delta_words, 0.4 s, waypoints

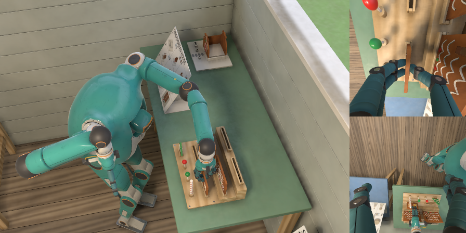R -271 1204 736, -1 100 0, -30 0 95, 126, tips 0 -84 140, 12 83 141, -12 83 141. L 97 1483 887, 0 100 0, 98 1 20, 3, tips 0 10 146, 12 -10 147, -12 -11 147. Base. Camera 2422, -2 76 64, 100 3 0

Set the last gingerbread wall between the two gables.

R right 0t500500500i500500500m500500500 L up 28 away 1 close 3t500475485i500520490m500518491 B500500500
